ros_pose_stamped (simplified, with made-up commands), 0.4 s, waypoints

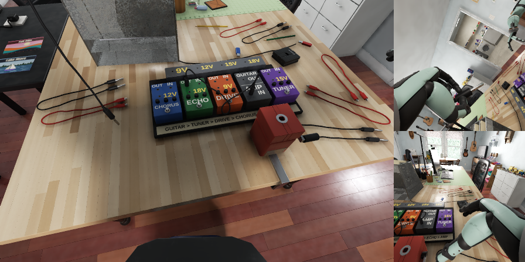R 440 -372 270, 18 62 -76, 96 -27 0, 81, tips 13 -10 103, 18 89 104, 3 90 105. L 472 229 582, 45 -35 -82, -31 80 -51, 3, tips 15 -27 91, 15 -48 91, 5 -38 52. Base. Head -1 44. Camera 191 -2 473, 54 -2 -84, -2 -100 1
right_pose: {position: {x: 0.4403, y: -0.3722, z: 0.2702}, orientation: {x: -0.749, y: -0.566, z: -0.274, w: 0.207}}
right_gripper: {position: 0.0806}
right_thumb: {thumb_x: 0.0126, thumb_y: -0.0104, thumb_z: 0.1033}
right_index: {index_x: 0.0178, index_y: 0.0890, index_z: 0.1043}
right_middle: {middle_x: 0.0034, middle_y: 0.0896, middle_z: 0.1053}
left_pose: {position: {x: 0.4717, y: 0.2289, z: 0.5819}, orientation: {x: -0.215, y: 0.930, z: -0.230, w: 0.189}}
left_gripper: {position: 0.0035}
left_thumb: {thumb_x: 0.0151, thumb_y: -0.0269, thumb_z: 0.0910}
left_index: {index_x: 0.0154, index_y: -0.0481, index_z: 0.0915}
left_middle: {middle_x: 0.0052, middle_y: -0.0378, middle_z: 0.0523}
base: {forward: 0.0000, left: 0.0000, turn_left: 0.000}
head: {pan: -0.024, tilt: 0.769}

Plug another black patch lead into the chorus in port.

right_pose: {position: {x: 0.4404, y: -0.3723, z: 0.2700}, orientation: {x: -0.749, y: -0.566, z: -0.273, w: 0.207}}
left_pose: {position: {x: 0.4268, y: 0.0997, z: 0.5742}, orientation: {x: -0.104, y: 0.949, z: -0.253, w: 0.156}}
left_gripper: {position: 0.0000}
left_thumb: {thumb_x: 0.0163, thumb_y: -0.0419, thumb_z: 0.0830}
left_index: {index_x: 0.0187, index_y: -0.0334, index_z: 0.0816}
left_middle: {middle_x: 0.0052, middle_y: -0.0379, middle_z: 0.0522}
base: {forward: -0.0001, left: 0.0000, turn_left: 0.000}
